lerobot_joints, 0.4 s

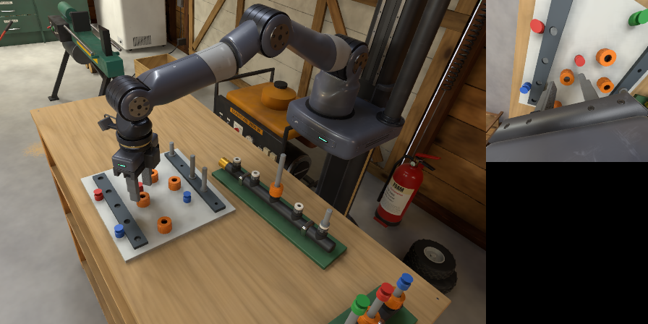R joints -2 77 23 0 80 -126, 733 29 57, 0 0 -100, -78 -63 1, 46. Torso joints 520. Base. Camera 928 588 577, -53 -60 -60, -79 60 10
{"j1.pos": -2.5, "j2.pos": 76.7, "j3.pos": 23.2, "j4.pos": -0.1, "j5.pos": 80.3, "j6.pos": -126.4, "grip.pos": 42, "t1.pos": 520.5, "forward.pos": 0.0, "left.pos": 0.0, "turn_left.pos": 0.0}

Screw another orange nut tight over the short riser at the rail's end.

{"j1.pos": -2.6, "j2.pos": 78.3, "j3.pos": 24.0, "j4.pos": -0.1, "j5.pos": 78.0, "j6.pos": -126.2, "grip.pos": 42, "t1.pos": 520.5, "forward.pos": 0.0, "left.pos": 0.1, "turn_left.pos": 0.0}
